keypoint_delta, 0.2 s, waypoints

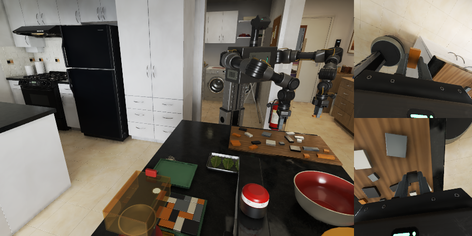R 666 514 1167, 0 100 -1, 28 1 96, 25. L 984 485 1295, -1 100 0, -12 0 -99, 25. Base. Camera 1496, 0 36 93, 100 0 0

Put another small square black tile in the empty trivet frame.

R470473477501500506498500497 L499499500501500504500500496 B500500500
